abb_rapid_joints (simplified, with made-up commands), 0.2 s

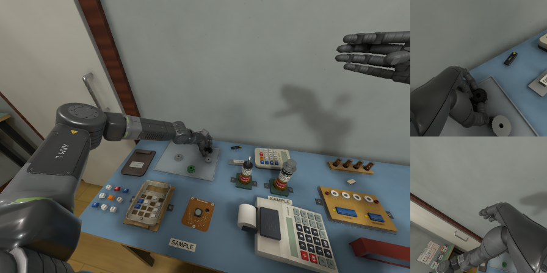R joints 67 42 -18 106 -79 58 -103, 461 -113 505, -19 98 -3, 98 19 -1, 96, tips 15 -12 123, 21 106 124, 4 106 125, -13 107 122, -28 104 102. L joints 94 43 -122 80 78 -17 57, 607 215 7, 0 -37 -93, -100 1 0, 18, tips 17 -24 107, 17 -70 107, 7 -43 74, -10 -40 66, -21 -40 59. Torso joints 269. Camera 104 31 568, 70 28 -65, 36 -93 -2
T_ROB_R: MoveAbsJ [66.7,42.1,-18.3,106.4,-78.8,58.5,-103.1], v10, fine, tool0;
T_ROB_R: g_MoveTo 96.0;
T_ROB_R: Set_thumb [14.9,-12.0,123.1];
T_ROB_R: Set_index [21.1,105.6,124.2];
T_ROB_R: Set_middle [3.9,106.3,125.3];
T_ROB_R: Set_ring [-12.5,106.7,121.6];
T_ROB_R: Set_little [-28.1,104.4,102.2];
T_ROB_L: MoveAbsJ [93.9,43.2,-122.4,80.1,78.5,-17.4,57.0], v10, fine, tool0;
T_ROB_L: g_MoveTo 17.7;
T_ROB_L: Set_thumb [17.3,-24.0,106.9];
T_ROB_L: Set_index [17.2,-70.0,107.4];
T_ROB_L: Set_middle [6.6,-43.4,73.6];
T_ROB_L: Set_ring [-9.9,-39.9,65.9];
T_ROB_L: Set_little [-21.2,-39.6,59.3];
Set_torso [269.4];

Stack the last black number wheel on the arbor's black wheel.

T_ROB_L: g_MoveTo 14.3;
T_ROB_L: Set_thumb [16.3,-26.0,105.9];
T_ROB_L: Set_index [17.2,-65.9,106.4];
T_ROB_L: Set_middle [6.6,-43.4,70.6];
T_ROB_L: Set_ring [-9.9,-39.9,62.9];
T_ROB_L: Set_little [-21.1,-39.6,57.6];
